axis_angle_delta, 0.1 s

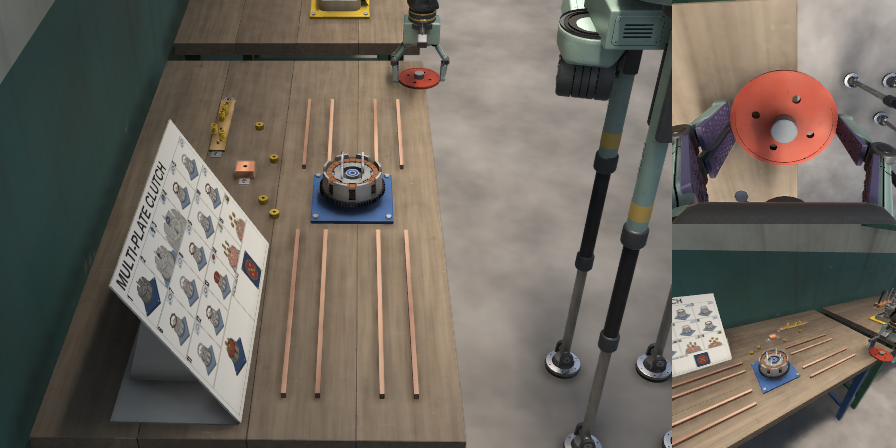R 538 -303 9, 0 0 -100, -100 5 0, 98. Base. Camera 689 1672 1052, 2 -80 -60, -100 -2 -1

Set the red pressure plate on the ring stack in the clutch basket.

position: 0.0 0.0 0.3; rotation: -0.27 0.96 0.03 0.1; gripper: 8.9
base: 0.0 0.0 0.0
